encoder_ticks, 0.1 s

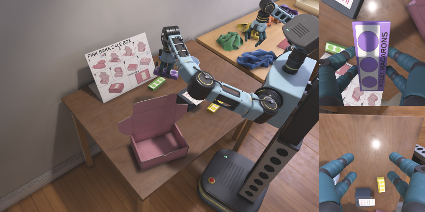R joints 95 93 -62 127 110 -116 -130, 311 -368 305, 0 0 -100, -98 21 0, 55, tips 18 -36 131, 19 36 131, -19 36 131, -19 -35 131. L joints 107 29 -93 66 101 -101 -35, 569 186 280, 0 0 -100, -30 96 0, 44, tips 18 30 131, 19 -31 131, -19 -30 131, -19 30 131. Torso joints 663. Base. Camera 72 1058 1093, 35 -58 -73, -82 -57 7
3129,3111,1337,3490,3303,732,569,55,18,-36,131,19,36,131,-19,36,131,-19,-35,131,3260,2382,990,2800,3198,904,1645,44,18,30,131,19,-31,131,-19,-30,131,-19,30,131,663,0,0,2048

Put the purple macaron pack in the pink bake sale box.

3130,3112,1338,3492,3305,732,570,56,18,-36,131,19,35,131,-19,35,131,-19,-36,130,3280,2540,1011,3103,3231,902,1796,29,18,26,130,19,-25,130,-19,-24,130,-19,24,130,663,0,0,2048
